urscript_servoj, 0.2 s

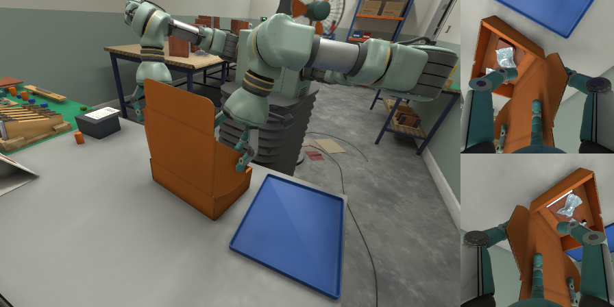R joints 108 30 -100 98 -106 87 106, 545 -88 205, 19 19 -96, -44 89 9, 74, tips 0 -47 147, 38 22 147, -37 23 147. L joints 103 42 -92 101 -113 96 97, 541 174 205, 19 -18 -97, 41 91 -9, 74, tips 0 48 147, 39 -22 147, -37 -23 147. Torso joints 257. Base. Camera 888 412 476, -69 -47 -55, -60 79 8
servoj([1.8883, 0.5255, -1.7443, 1.7085, -1.8475, 1.5139, 1.8554]) # right
rq_move(122) # right
set_thumb([0.000, -0.047, 0.147]) # right
set_index([0.038, 0.022, 0.147]) # right
set_middle([-0.037, 0.023, 0.147]) # right
servoj([1.7955, 0.7308, -1.5998, 1.7609, -1.9685, 1.6835, 1.6849]) # left
rq_move(122) # left
set_thumb([0.000, 0.048, 0.147]) # left
set_index([0.039, -0.022, 0.147]) # left
set_middle([-0.037, -0.023, 0.147]) # left
set_torso([0.257])
set_base([0.000, 0.000, 0.0000])

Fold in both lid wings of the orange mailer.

servoj([1.8923, 0.4952, -1.7301, 1.7430, -1.8597, 1.5189, 2.1205]) # right
set_thumb([0.000, -0.045, 0.147]) # right
set_index([0.039, 0.023, 0.147]) # right
set_middle([-0.040, 0.022, 0.147]) # right
servoj([1.7835, 0.7047, -1.5693, 1.8039, -1.9905, 1.7088, 1.9356]) # left
set_thumb([0.000, 0.044, 0.147]) # left
set_middle([-0.040, -0.023, 0.147]) # left
set_base([0.000, 0.000, 0.0003])
